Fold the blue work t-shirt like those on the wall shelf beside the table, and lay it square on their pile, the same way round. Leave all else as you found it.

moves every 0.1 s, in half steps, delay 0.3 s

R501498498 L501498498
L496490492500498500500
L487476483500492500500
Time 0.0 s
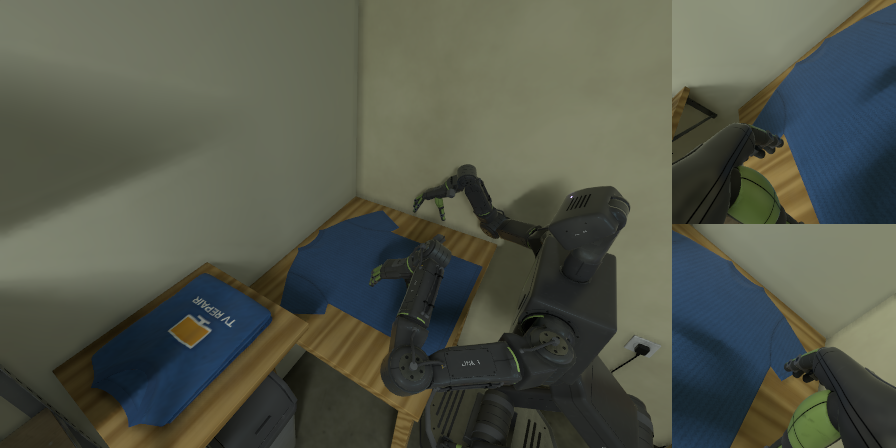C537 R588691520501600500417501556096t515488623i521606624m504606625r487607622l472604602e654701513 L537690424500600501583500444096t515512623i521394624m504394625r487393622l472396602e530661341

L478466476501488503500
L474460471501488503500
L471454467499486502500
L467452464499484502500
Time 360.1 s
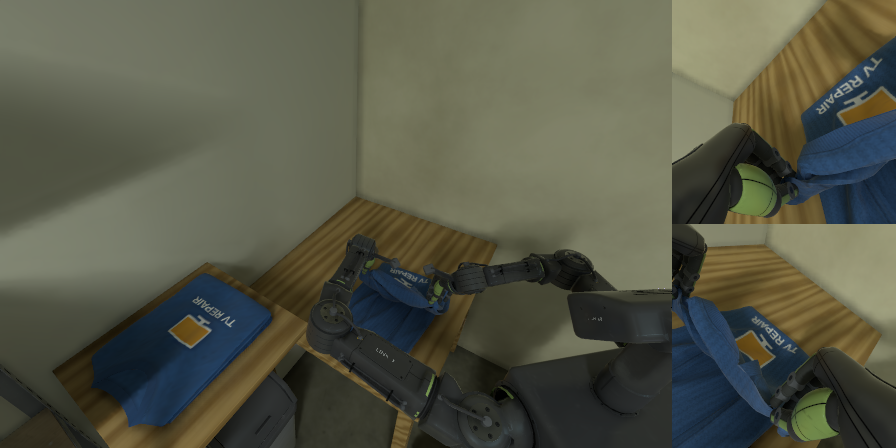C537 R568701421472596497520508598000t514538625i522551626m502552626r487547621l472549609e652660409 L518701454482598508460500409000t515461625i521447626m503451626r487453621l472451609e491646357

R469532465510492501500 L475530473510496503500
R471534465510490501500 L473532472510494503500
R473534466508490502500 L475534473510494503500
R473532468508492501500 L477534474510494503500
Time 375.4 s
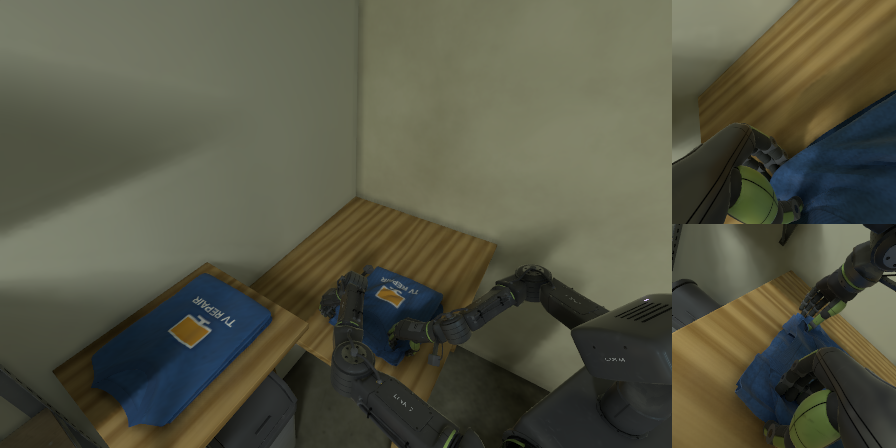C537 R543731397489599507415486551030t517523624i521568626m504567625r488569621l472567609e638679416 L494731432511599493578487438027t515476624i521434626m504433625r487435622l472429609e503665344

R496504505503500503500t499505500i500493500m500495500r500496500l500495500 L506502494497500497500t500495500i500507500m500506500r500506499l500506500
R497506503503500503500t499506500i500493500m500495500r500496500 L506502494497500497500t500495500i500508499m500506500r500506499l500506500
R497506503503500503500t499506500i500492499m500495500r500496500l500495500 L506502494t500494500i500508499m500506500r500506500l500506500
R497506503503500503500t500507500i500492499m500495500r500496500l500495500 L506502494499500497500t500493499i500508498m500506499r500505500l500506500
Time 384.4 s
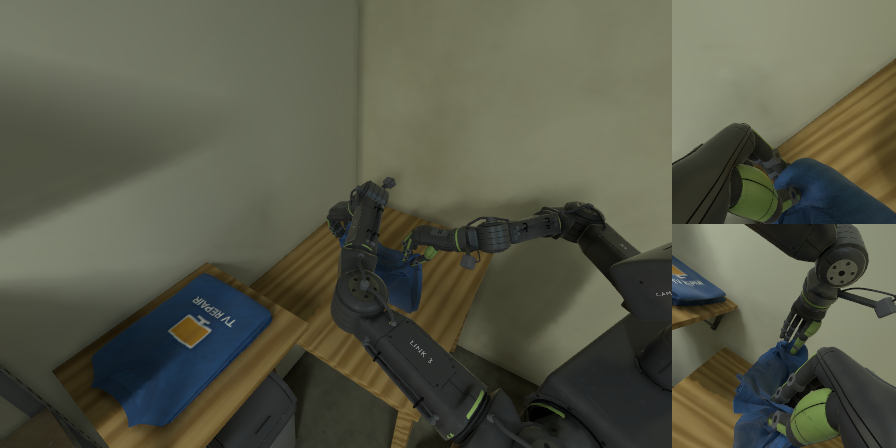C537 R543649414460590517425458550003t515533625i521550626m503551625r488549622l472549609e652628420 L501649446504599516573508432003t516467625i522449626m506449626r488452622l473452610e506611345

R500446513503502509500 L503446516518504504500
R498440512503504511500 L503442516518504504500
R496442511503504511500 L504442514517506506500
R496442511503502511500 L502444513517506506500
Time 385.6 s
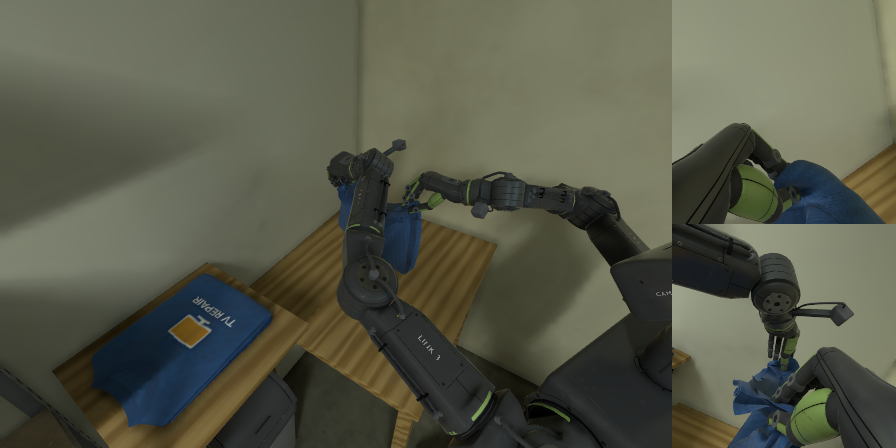C537 R541614424442577525440438551003t515534625i521551626m504552626r488549622l472549609e653616419 L502614459498587549564539433003t517467625i522449626m506449626r488452622l473452610e509601344

R496454507503502509500 L499454510514504502500
R498456508503502509500 L499456510514504502500
R498458508502502507500 L499458508513502504500
R498458508 L500460506513502504500
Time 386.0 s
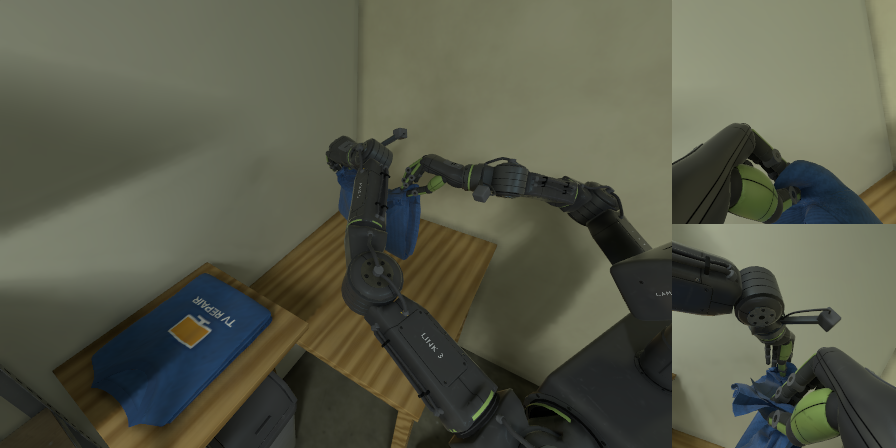C537 R539602427437572528446433551003t515534625i521551626m504552626r488549622l472549609e652613418 L502602463498580559560548436003t517467625i523448626m506449626r488452622l473452610e511600345

R496460507501500503500 L498462506512502502500
R496462505501502503500 L496464505510502501500
R496464505 L498466506510502501500
R496466505 L499468504510502501500
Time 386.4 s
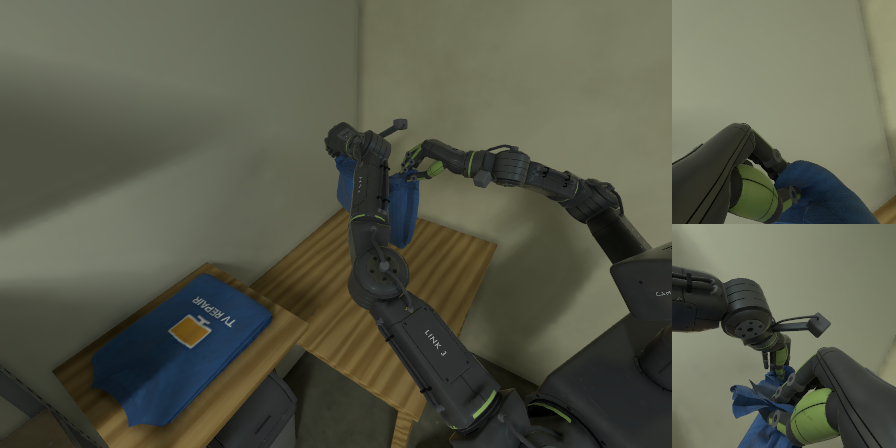C537 R538593430434569530450430550003t515534625i521551626m504552626r488549622l472549609e650610418 L501593466498574567557556440003t517466625i523448626m506449626r488452622l473452610e513599346

R497478501e496482494 L499478502508502501500
R501488498e499490497 L503490499
hold
hold
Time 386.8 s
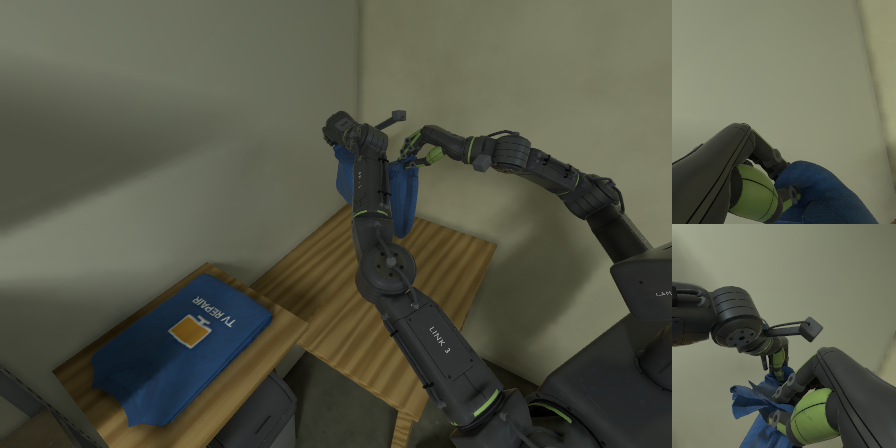C537 R537586432434568531451429551003t515534625i521551626m504552626r488549622l472549609e648606417 L500585468499569572556560443003t517466625i523448626m506449626r488452622l473452610e516598348

hold
hold
R501498496
R502498494 L502498492
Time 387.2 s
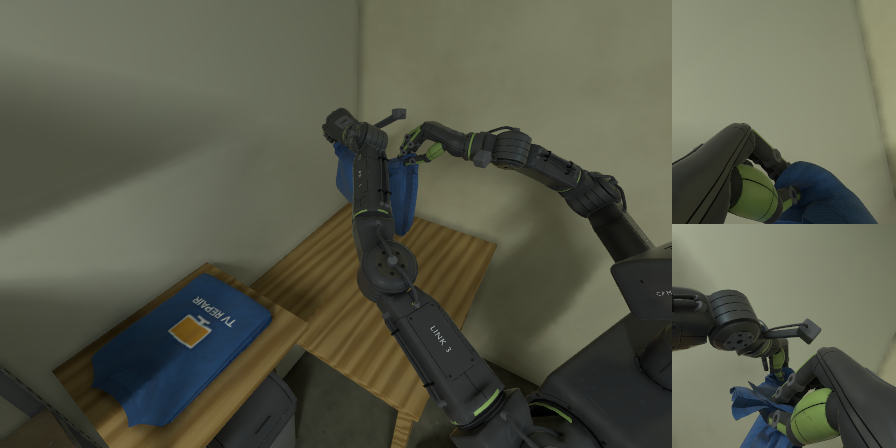C537 R537584432433568531451429551003t515534625i521551626m504552626r488549622l472549609e648605416 L501584468499568573556561444003t517466625i523448626m506449626r488452622l473452610e517597348

hold
hold
hold
hold
hold
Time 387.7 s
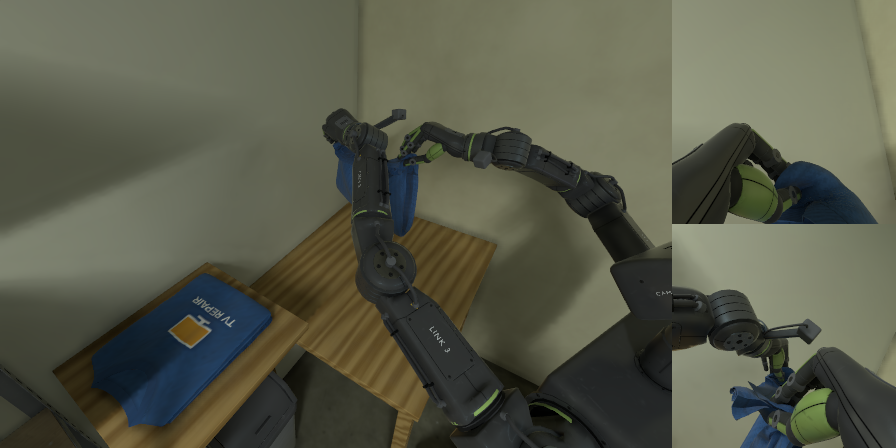C537 R537585431433568531451429551003t515534625i521551626m504552626r488549622l472549609e648605416 L501584468499568573556561444003t517466625i523448626m506449626r488452622l473452610e516597348

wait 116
R500500494 L499502491497498501500
R497504489 L497506489493496502500
R496506486501498498500 L498508487491494501500
R496508486 L498512487491494501500
R496508486 L496512486489494503500
R496508486502500501500 L496512486489494503500
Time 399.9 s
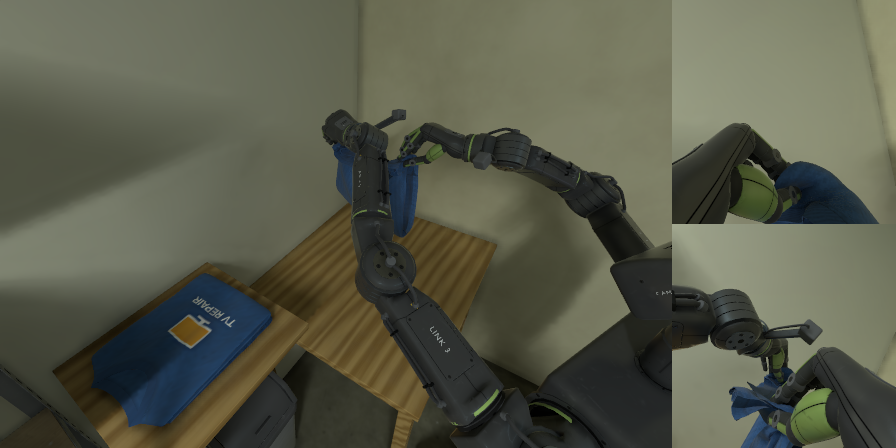C537 R537585431433568531451429551003t515534625i521551626m504552626r488549622l472549609e648605416 L500585467497570571556560443003t517466625i523448626m506449626r488452622l473452610e516597348

R496508486 L497512484489494503500
R496508486503498499500 L497514484489494501500
R494508486 L496512486489494501500
R496508486 L495512488489494503500
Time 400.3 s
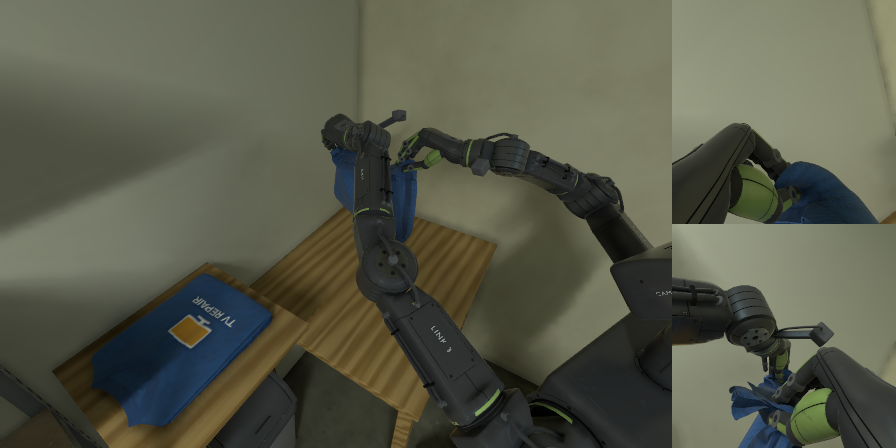C537 R535587428434568531450429550003t515534625i521551626m504552626r488549622l472549609e647606416 L499589465493576565558556441003t517466625i523448626m506449626r488452622l473452610e517596348

R498506487 L497510489491496501500
R497504489502498501500 L497510489491496501500
R499502491
hold
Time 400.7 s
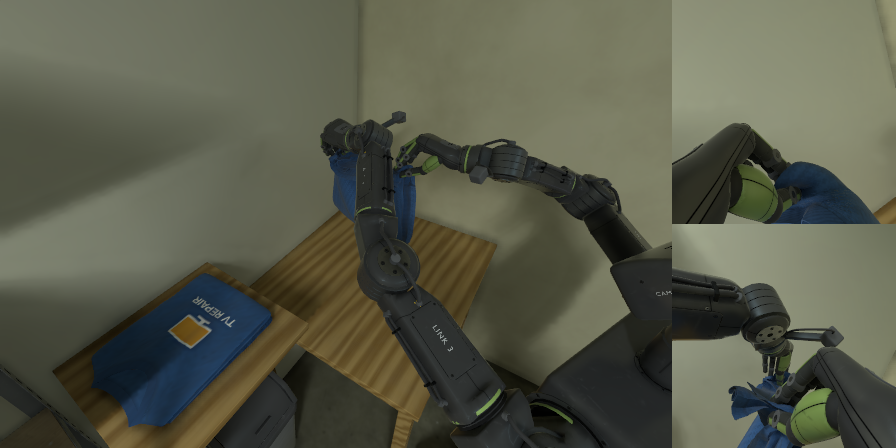C537 R534590426434568531449429548003t515534625i521551626m504552626r488549622l472549609e646607417 L497592463489581558560551439003t517466625i523448626m506449626r488452622l473452610e518596348

L502498494
hold
hold
hold
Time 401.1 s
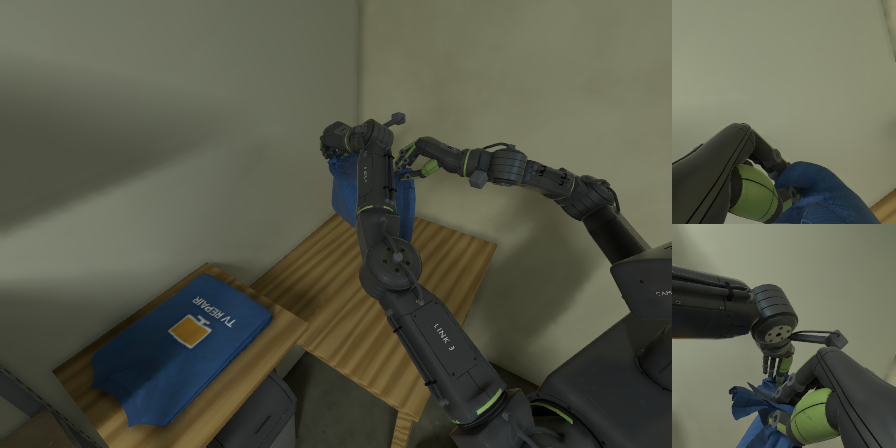C537 R534591425433568531449428547003t515534625i521551626m504552626r488549622l472549609e646607417 L496594462488583554561549438003t517466625i523448626m506449626r488452622l473452610e518596348

hold
hold
hold
hold
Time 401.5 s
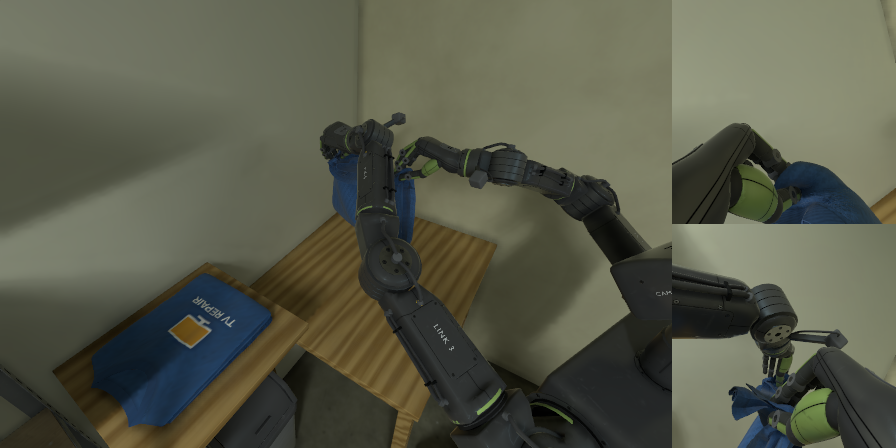C537 R534591425433568531449428548003t515534625i521551626m504552626r488549622l472549609e646607417 L497594461488583554561549438003t517466625i523448626m506449626r488452622l473452610e518596348

hold
hold
hold
hold
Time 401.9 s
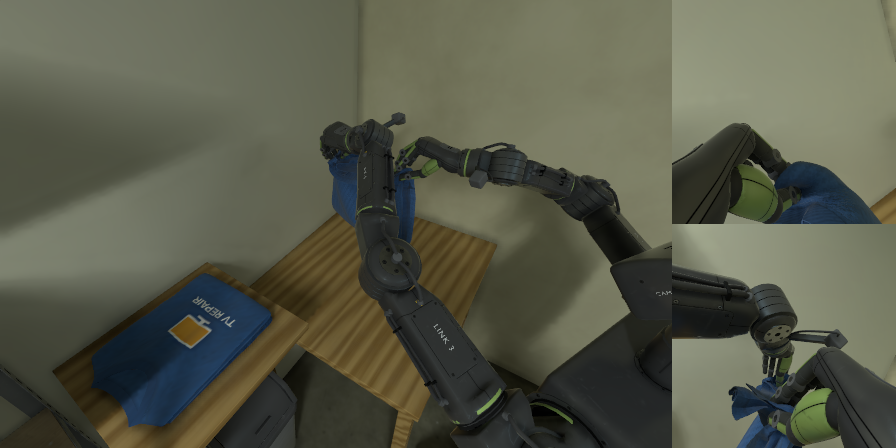C537 R534591425433568531449428548003t515534625i521551626m504552626r488549622l472549609e646607417 L497594461488583554561549438003t517466625i523448626m506449626r488452622l473452610e518596348

hold
B500501500
B498507502
B494519506
B490532510
B486543513
B484550515
B483554516
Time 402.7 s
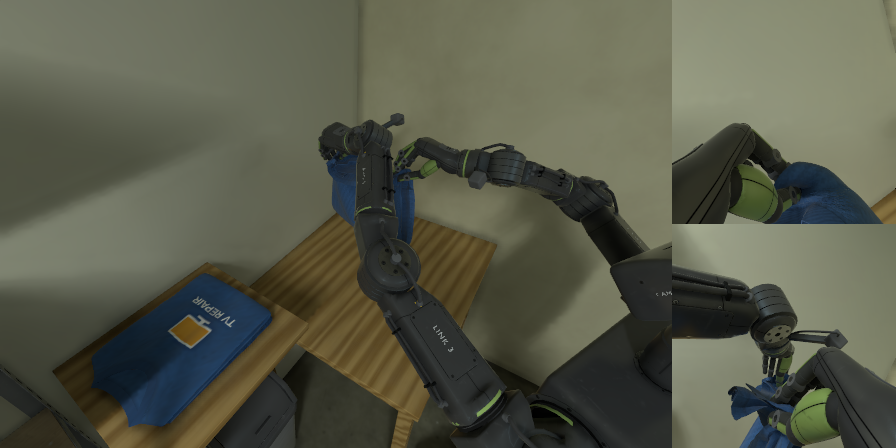C537 R532591423433568530449428548003t515534625i521551626m504552626r488549622l472549609e642607414 L495594460487583554561549438003t517466625i523448626m506449626r488452622l473452610e515596345

B483553516
B484548515
B487539512
B491529509
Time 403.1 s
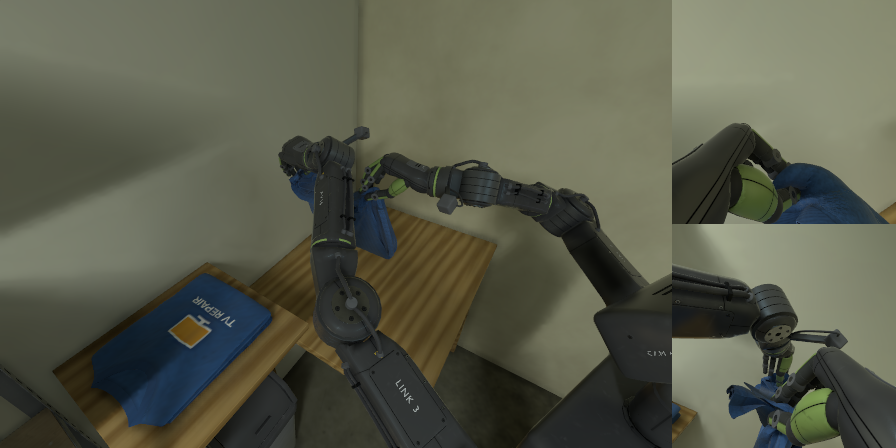C537 R509590401432568527446428544003t515534625i521551626m504552626r488549622l472549609e622607400 L470594435485583554565549442003t517466625i523448626m506449626r488452622l473452610e497596324

B495516505
B501507503
B510508505
B521518510
